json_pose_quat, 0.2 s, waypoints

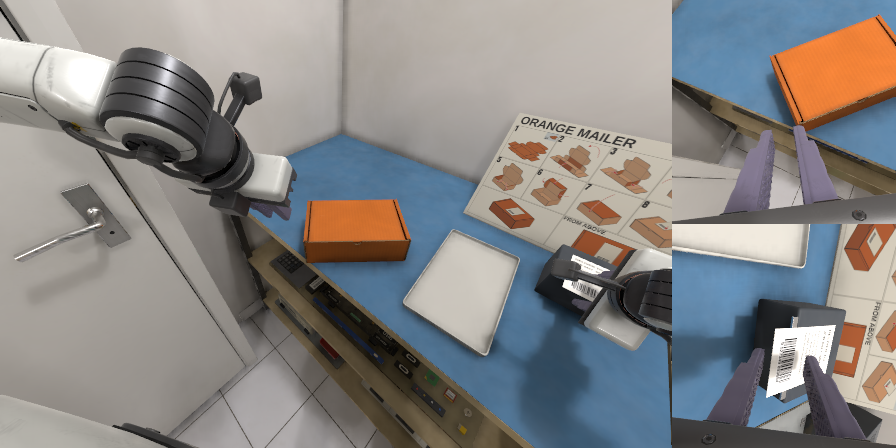R 524 -362 934, 62 -33 -71, 62 -34 71, 44. L 447 219 1059, 56 6 -82, 7 -100 -2, 22. Base. Camera 150 23 1331, 72 21 -67, 28 -96 0
{"right": {"position": [0.524, -0.362, 0.934], "rotation": [0.328, 0.794, 0.473, 0.197], "gripper": 0.044}, "left": {"position": [0.447, 0.219, 1.059], "rotation": [0.021, -0.955, -0.030, -0.295], "gripper": 0.022}, "base": [0.000, 0.000, 0.000]}

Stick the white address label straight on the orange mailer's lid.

{"right": {"gripper": 0.004}, "left": {"gripper": 0.062}}
